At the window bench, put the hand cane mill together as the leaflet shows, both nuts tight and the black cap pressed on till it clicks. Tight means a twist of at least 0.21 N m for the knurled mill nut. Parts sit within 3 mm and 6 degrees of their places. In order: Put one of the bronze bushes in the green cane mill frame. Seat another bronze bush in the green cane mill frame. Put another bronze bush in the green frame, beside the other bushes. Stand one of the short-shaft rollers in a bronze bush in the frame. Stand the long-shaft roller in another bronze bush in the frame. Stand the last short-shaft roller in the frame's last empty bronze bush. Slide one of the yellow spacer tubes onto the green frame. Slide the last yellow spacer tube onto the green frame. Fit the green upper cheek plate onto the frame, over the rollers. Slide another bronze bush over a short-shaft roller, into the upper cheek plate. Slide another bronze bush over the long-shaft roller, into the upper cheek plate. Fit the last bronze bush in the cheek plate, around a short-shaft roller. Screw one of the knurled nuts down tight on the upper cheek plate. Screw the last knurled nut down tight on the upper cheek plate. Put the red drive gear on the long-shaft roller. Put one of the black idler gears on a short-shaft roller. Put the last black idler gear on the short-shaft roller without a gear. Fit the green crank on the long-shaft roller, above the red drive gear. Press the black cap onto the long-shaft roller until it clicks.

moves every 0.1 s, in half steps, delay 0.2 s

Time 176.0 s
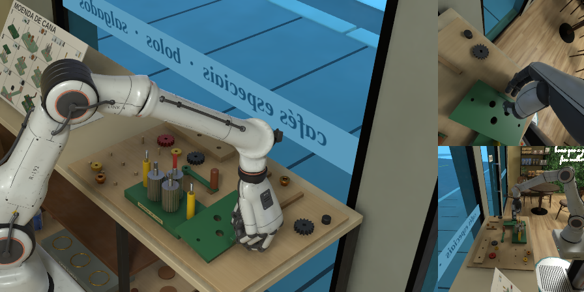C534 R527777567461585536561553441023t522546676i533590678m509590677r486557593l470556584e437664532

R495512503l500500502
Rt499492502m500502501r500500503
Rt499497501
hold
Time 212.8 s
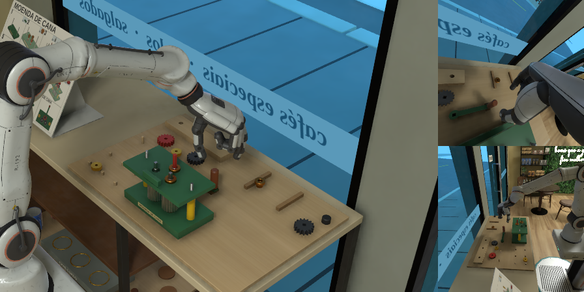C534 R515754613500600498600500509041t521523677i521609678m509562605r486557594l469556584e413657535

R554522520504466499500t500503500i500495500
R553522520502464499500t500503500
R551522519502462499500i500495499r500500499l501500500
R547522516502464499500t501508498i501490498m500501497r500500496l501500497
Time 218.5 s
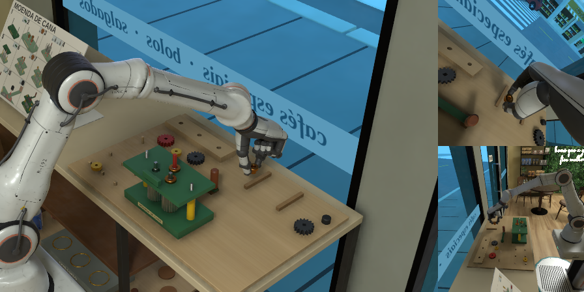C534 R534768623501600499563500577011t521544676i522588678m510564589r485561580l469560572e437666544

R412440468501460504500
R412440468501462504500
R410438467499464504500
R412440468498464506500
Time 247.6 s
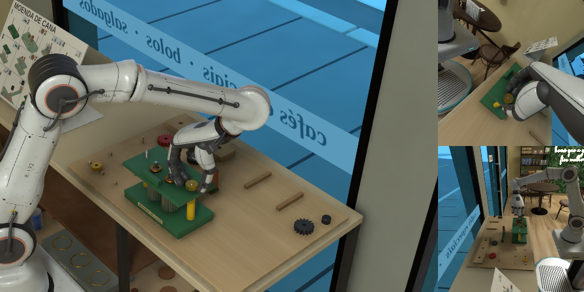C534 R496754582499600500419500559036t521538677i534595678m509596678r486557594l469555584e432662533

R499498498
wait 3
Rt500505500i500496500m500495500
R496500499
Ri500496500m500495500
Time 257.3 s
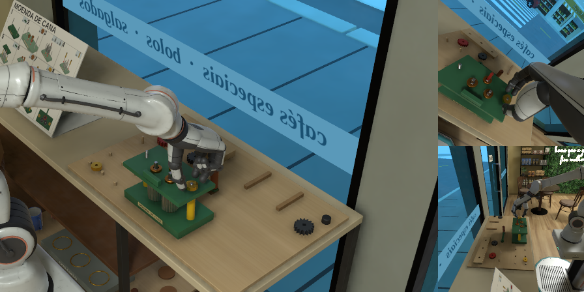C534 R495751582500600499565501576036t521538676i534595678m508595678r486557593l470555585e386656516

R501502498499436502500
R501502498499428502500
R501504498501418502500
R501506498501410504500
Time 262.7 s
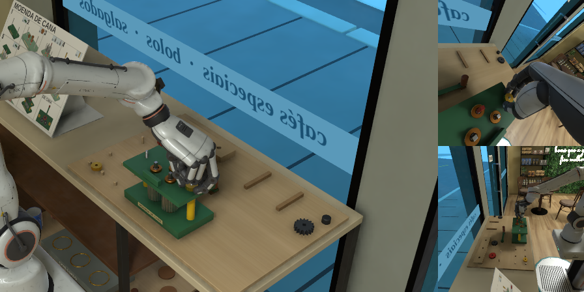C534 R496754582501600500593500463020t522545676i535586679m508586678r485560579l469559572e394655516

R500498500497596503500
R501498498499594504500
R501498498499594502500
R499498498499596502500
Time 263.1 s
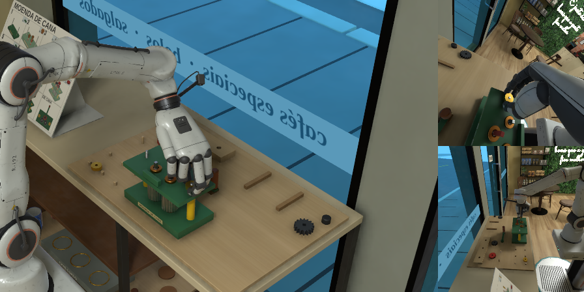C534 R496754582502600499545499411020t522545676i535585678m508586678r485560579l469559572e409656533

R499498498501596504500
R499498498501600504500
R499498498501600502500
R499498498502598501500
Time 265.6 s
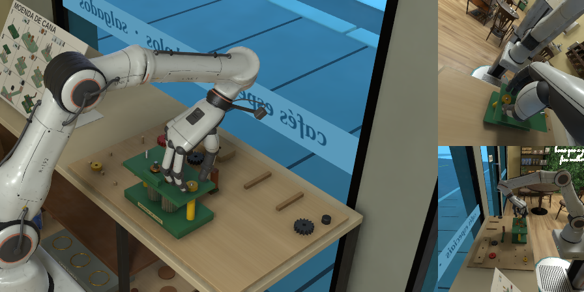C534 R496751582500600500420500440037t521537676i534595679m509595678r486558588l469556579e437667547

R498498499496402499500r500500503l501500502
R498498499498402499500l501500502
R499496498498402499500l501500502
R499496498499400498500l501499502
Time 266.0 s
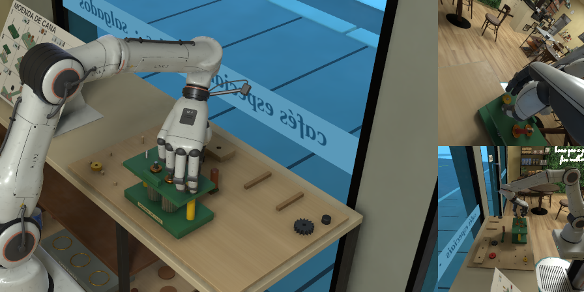C534 R496751582500600500481500402037t521537676i534595679m509595678r486557593l469556583e426663547

R497496497501402498500
R497498497501404498500
R499498498501404498500
R498498499501402498500
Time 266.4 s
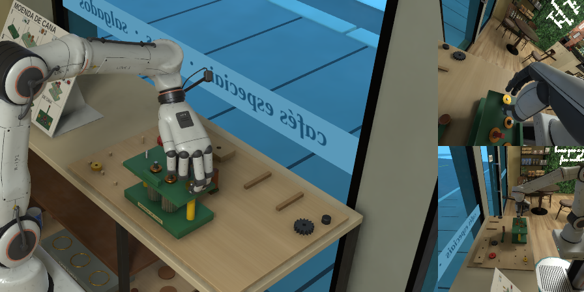C534 R496751582499600499552500415037t521537676i534595679m509595678r486557594l470555585e411657535

R496496499502404499500
R497496497502410499500
R499498498503418497500
R499498498503430497500
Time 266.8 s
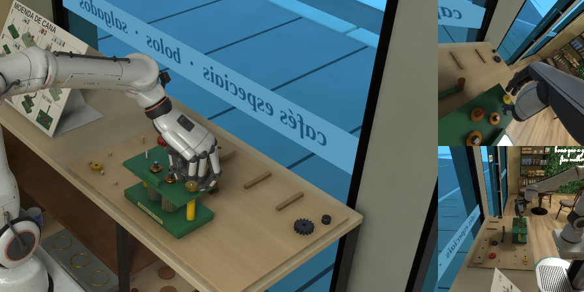C534 R496751582499600498596501471037t521537676i534595679m509595678r486557594l470555585e397655518

R499498498502440499500
R499498498502448499500
R501498498504454499500
R501498498504460499500
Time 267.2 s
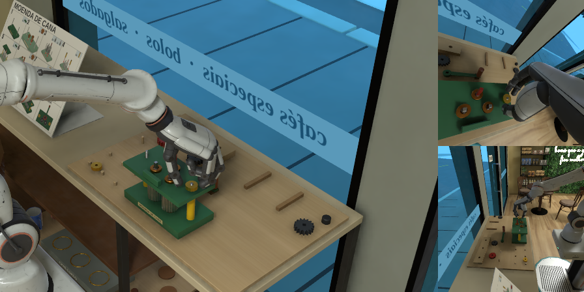C534 R496751582499600498598502522037t521537676i534595679m509595678r486557594l470555585e386656511

R502498499502462499500
R501500498502462499500
R501500498502464501500
R501500498502464501500
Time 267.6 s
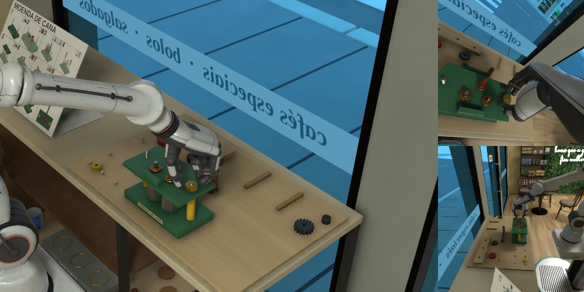C534 R496751582499600498586501551037t521537676i534595679m509595678r486557594l470555585e384657512

R501500498502460501500
R501500498502456501500
R502500499502452501500
R501500498501448502500
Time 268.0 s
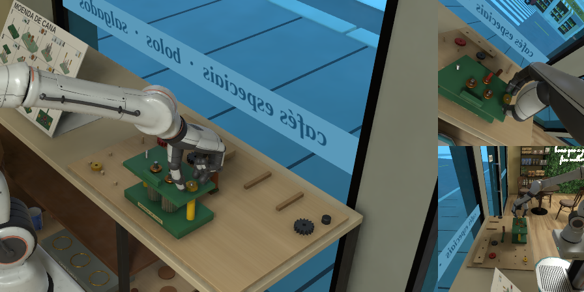C534 R495751581500600498567502574037t521537676i534595679m509595678r486557594l470555585e385656515

R500500500501444502500
R500500500501436502500
R502502499501426502500
R502502499501418502500
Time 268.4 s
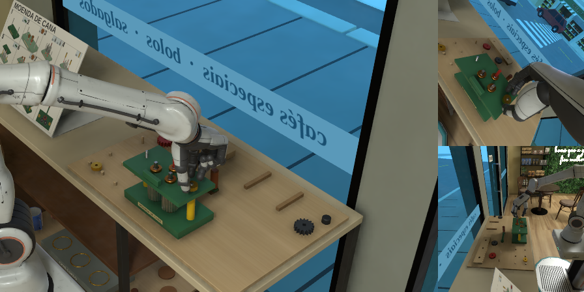C534 R495751582500600499532501595037t521537676i534595679m509595678r486557594l470555585e394655520

R501504498499412504500
R501508498499408504500
R500512500499406504500
R500512500499420504500
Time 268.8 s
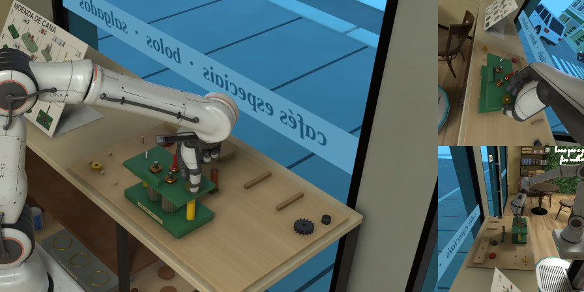C534 R495751581501600499469501595037t521537676i534595679m509595678r486557594l470555585e412656525

R500508500498442506500
R500504500496464505500
R501504498497476503500
R499502498498484501500
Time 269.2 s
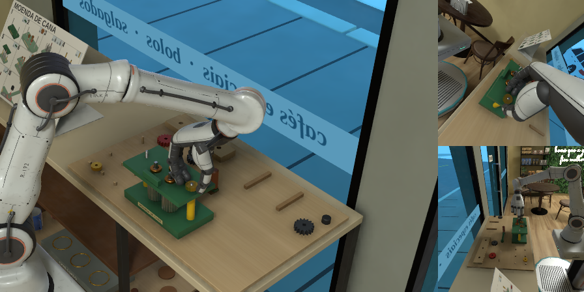C534 R496753581500600500426500567037t521537676i534595679m509595678r486557594l470555585e428660531

hold
R498500499500498500500
R498500499500498500500
hold
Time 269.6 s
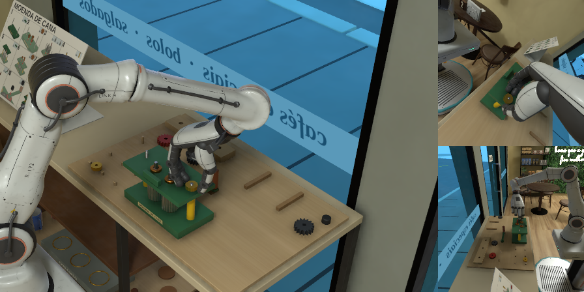C534 R496754581499600499420500559037t521537676i534595679m509595678r486557594l470555585e432662533

hold
R499500498t500505500i500493499m500494499
hold
R498500499i500494500m500495500
Rt500504500i500496500m500496500
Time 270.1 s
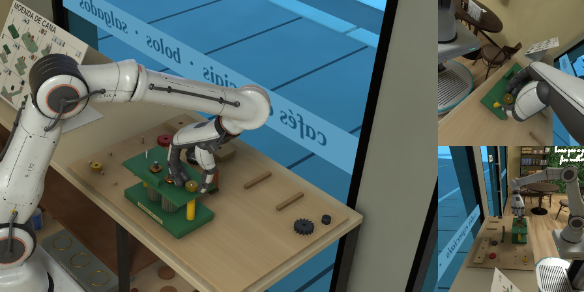C534 R496754581499600499419500559034t521538676i534594678m509594678r486557594l470555585e432662533

Ri500496500m500496500
Rt500499500i500495500m500495500
Rt500504499i500498499m500499499
R499500498500506500500t501514497i499494498m500495498r500500496l500501497
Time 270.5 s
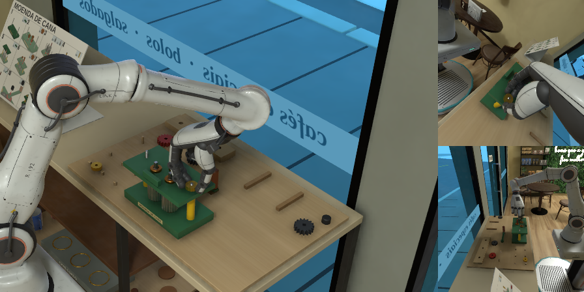C534 R496754582499600499419500559023t521542677i534587678m509587678r486557594l470555585e432662533

R501500498500532500500t502524493i498491496m499492496l501500496
R499498498500560500500t503525492i498489496m499490495r500500496l501501496
R496498499501582498500t503525492i498488496m499488495r500500496l501501496
R496498499501596498500r500500496
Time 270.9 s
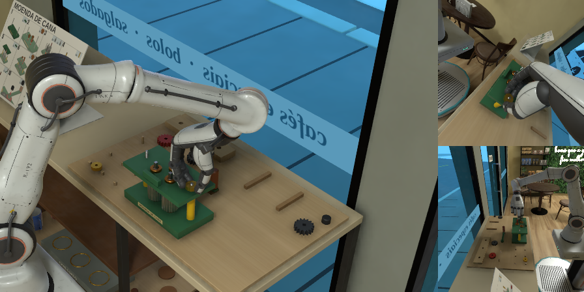C534 R496754581499600498425500567021t521544676i534586678m509587677r486557591l470556582e431661532

R496498499503598497500m500489496r500501496l500501497
R496498499503594497500r500501496l500501497
R496498499501586496500
R496498499501580496500r500501496l500501497
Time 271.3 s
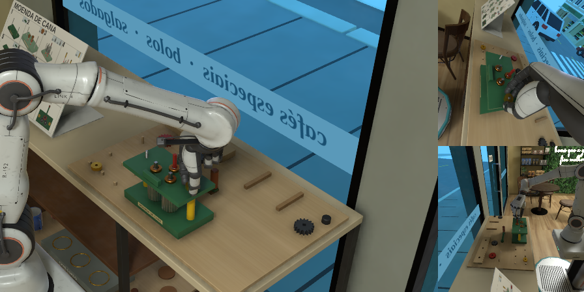C534 R496754581498600498491501600020t521545676i534585678m509586677r486558586l470557577e414656525

R496498499501570496500
R496498499499562496500i497488496r500501497l500501497
R496498499499554496500r499502498l500501498
R496498499499548496500
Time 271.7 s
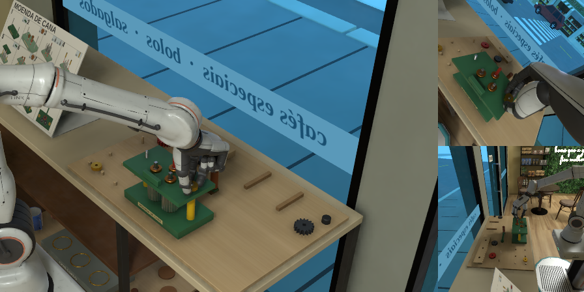C534 R496754582497600499547502588020t521545676i534586678m509587677r486559582l469559574e395655520

R498498499499542498500
R498498499499538498500t503523493i498487496m499488495r500502499
R498498499499538498500
R498498499498536499500
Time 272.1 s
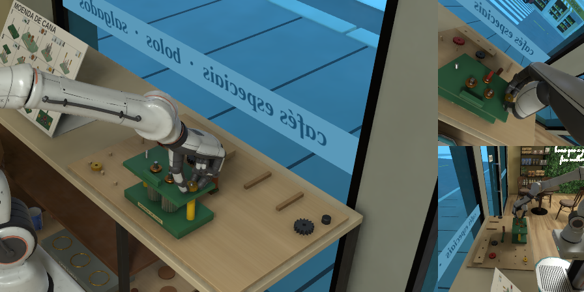C534 R496754582498600499574502567020t521545676i534586678m509587678r485560580l469559573e387656516

R498498499500536500500
R498498499500534500500
R498498499498534499500
R498498499498536499500
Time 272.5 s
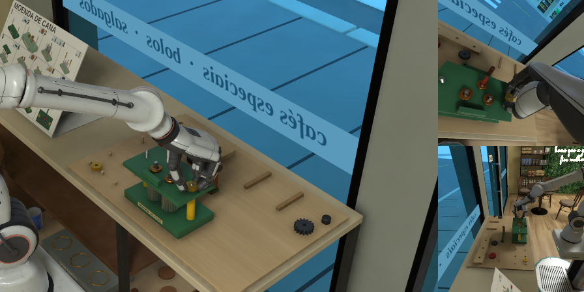C534 R496754582499600500590501544020t521545676i534586678m508587678r486561580l469559572e384656513

R498498499498538499500
R498498499498538499500
R498500499498542499500
R500498500498548499500
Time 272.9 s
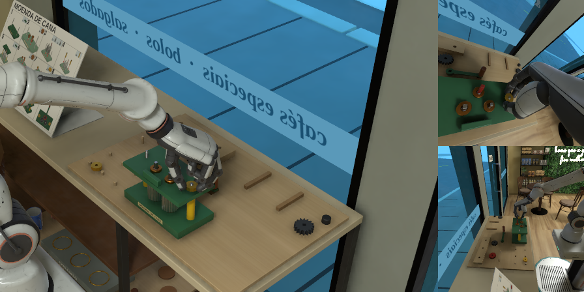C534 R496754582499600500598501518020t521546676i534586678m508587678r486562580l469559572e386656511

R500498500498560501500
R500498500498572501500
R500498500498584501500
R500498500498594501500
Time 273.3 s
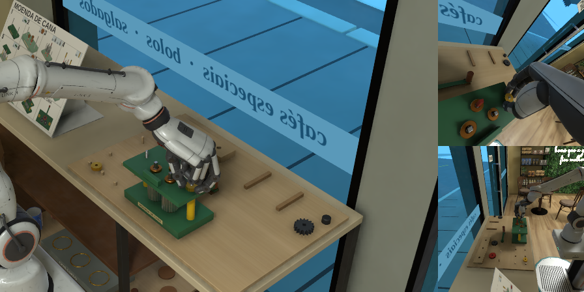C534 R496754582500600500597500477020t522545676i534586678m508587678r486562580l469559572e392655514

R500498500498596501500
R500498500498596501500
R500498500497596503500
R500498500497596503500
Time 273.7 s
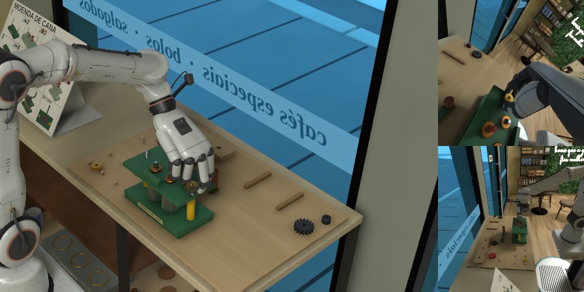C534 R496754582501600500560499420020t522545676i534586678m508586677r486562580l469559572e405655528

R501498498499596502500
R499498498499600502500
R499498498501600502500
R499500498501600502500
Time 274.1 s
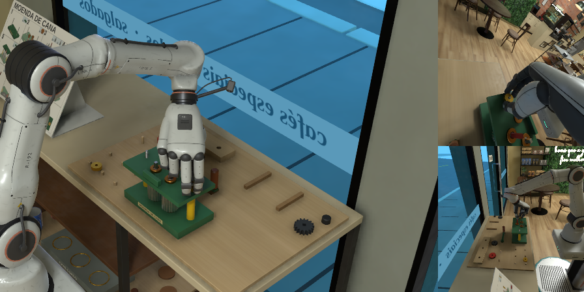C534 R496754582502600499492499400020t522545676i534586678m508586677r486562580l469559572e421660544

R499498498501600502500
R499498498501602502500
R499498498502600501500
R499498498502596501500
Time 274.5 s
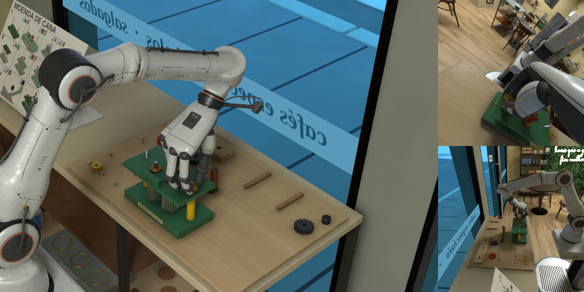C534 R496754582501600498426499433020t522545676i534586678m508586677r486562580l469559572e434666549

R499498498502582501500
R499498498504566501500
R496498499504538501500
hold
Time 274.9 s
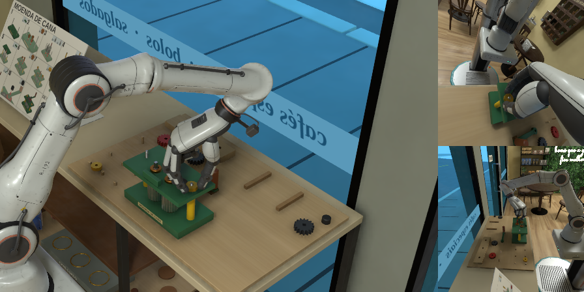C534 R496754582500600497400500493020t522545676i534586678m508586677r486562580l469559572e440668544

R498498499
hold
Rt501519494i498489496m500491496
Rt500507498i499496499m500497499
R498496499t500499500i500501500m500501500
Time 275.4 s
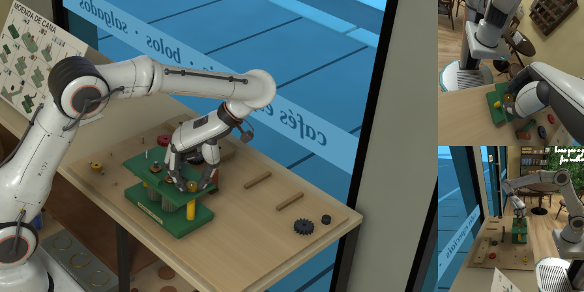C534 R496754582499600498400499504020t522545676i534586678m508586677r486562580l469559572e440667542

Rt500499500m500501500
Rt500499500i500502500m500502500
Rt500498500i500502500m500502500
R499496498500496500500t500495500i500506500m500505500r500499501l500499501
R499492498500470500500t500494500i500507500m500506500r500497504l501497504
R498488499500438500500t500497500r500495506l502496506
R498488501500416500500r500498508l501498507
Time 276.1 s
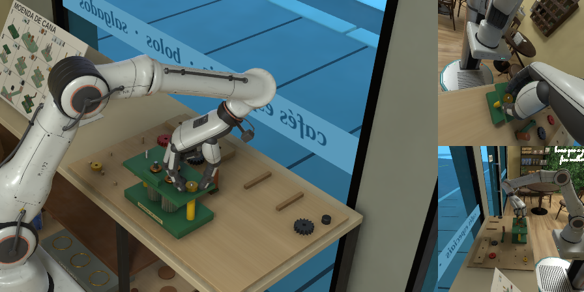C534 R496754581499600498400499500031t521539677i534591678m508591678r486561580l468559573e440667542

R498490501498406499500m501501500
R498494499498404499500r500500504l501499504
R496496499498402499500i499500500r500500503l501500502
R499496498496404499500r500500503l501500503
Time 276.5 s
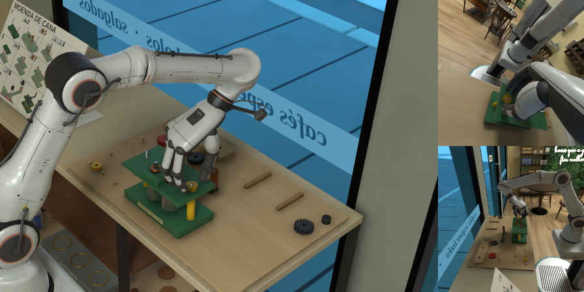C534 R496751582500600500419500441036t521538677i534595678m509595678r486558589l469556580e437667547

R499496498496402499500r500500503l500500502
R499498498498402499500l500500502
R498498499498402499500r500500502
R498496499499402498500r500500501
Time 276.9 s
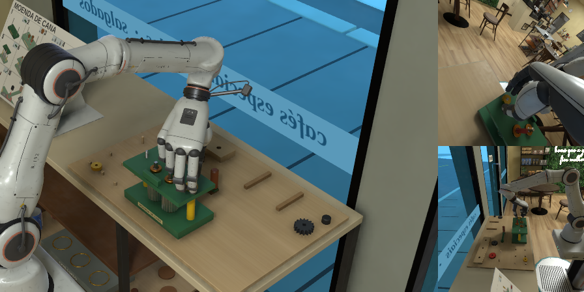C534 R496751582500600499480499402036t521538677i533596678m509595678r486557593l470555584e427663547

R499496498501402498500
R497496497501402498500
R497496497501402498500
R498498499502402499500
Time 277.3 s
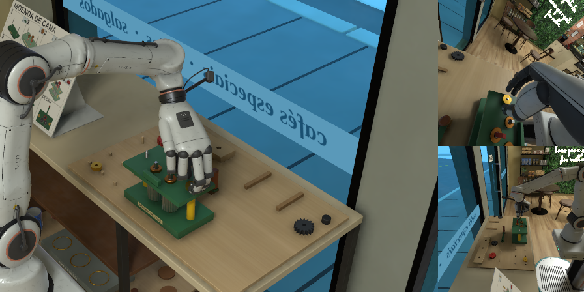C534 R496751582499600499551499414036t521538677i533596678m509595678r486557594l470555584e412657536

R499498498502404499500
R497498497502412499500
R497496497503418497500
R499496498503428497500
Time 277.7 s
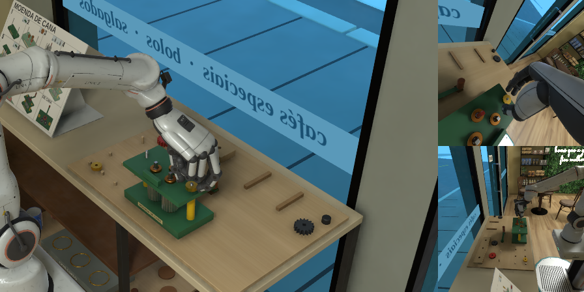C534 R496751582498600498595501470036t521538677i533596678m509595678r486557594l470555584e397655519

R499498498502438499500
R501498498504448499500
R501498498504454499500
R501498498502458499500
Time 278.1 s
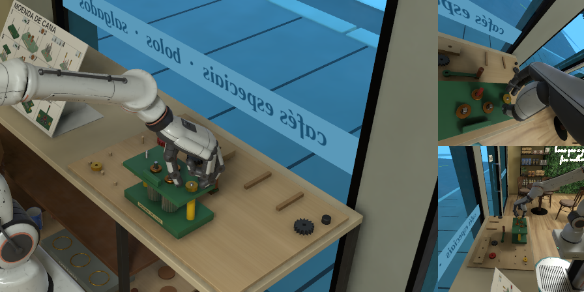C534 R495751582498600497598502521036t521538677i533595678m509595678r486557594l470555584e387656511

R501498498502462499500
R501498498502464499500
R501498498502464499500
R501500498502462501500
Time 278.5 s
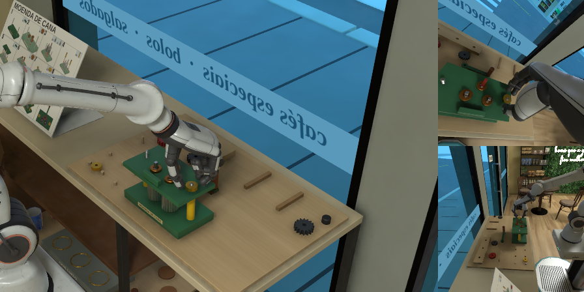C534 R495751582499600498587502550036t521538677i533595678m509595678r486557594l470555584e384657512

R502500499502460501500
R502500499502458501500
R501500498502454501500
R500500500503448503500
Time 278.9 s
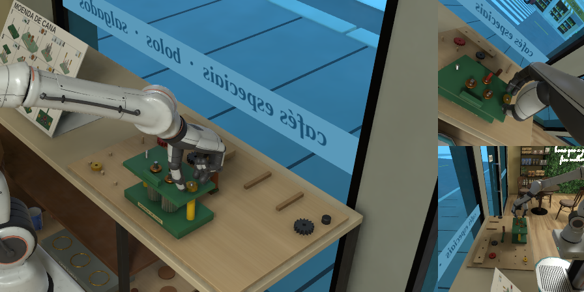C534 R496751582500600498568502573036t521538677i533595678m509595678r486557594l470555584e386656515

R500500500503444503500
R501500498501436502500
R501500498499428502500
R502502499499420502500
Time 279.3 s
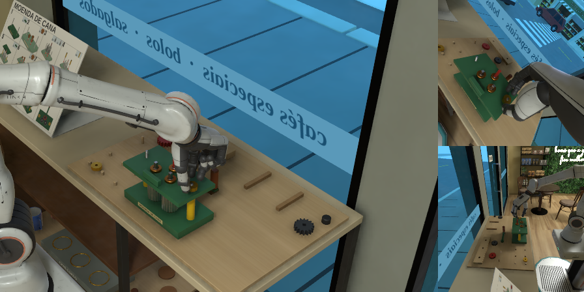C534 R495751582500600499533501594036t521538677i533595678m509595678r486557594l470555584e394655520

R502506499501412504500
R501508498501406504500
R501510498499404504500
R500510500499416504500
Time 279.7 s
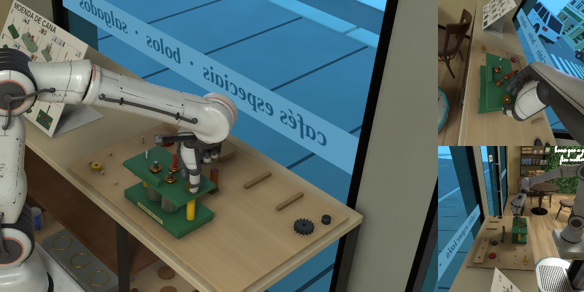C534 R496752581501600499472501596036t521538677i533595678m509595678r486557594l470555584e411656525

R500508500496442505500
R500506500496462505500
R498504499497476503500
R498502499499484502500
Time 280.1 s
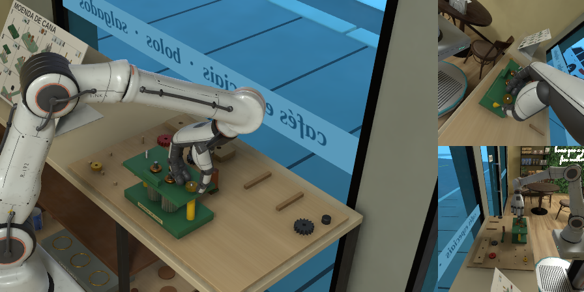C534 R496753581500600499426501567036t521538677i533595678m509595678r486557594l470555584e428660531

R499500498499490502500
hold
hold
R498500499
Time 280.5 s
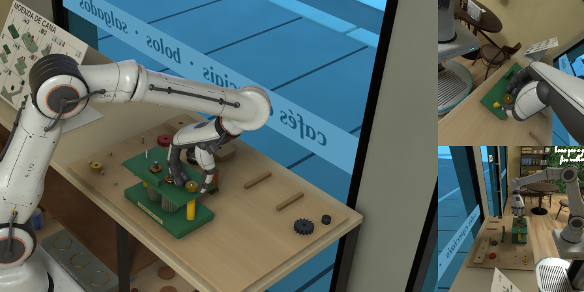C534 R496754582499600499419500559036t521538677i533595678m509595678r486557594l470555584e432662533

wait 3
R498500499t500502500i500497500m500498500
R498502499t500505500i500494500m500495500
Rt500505500
Rt500505500i500494500m500495500
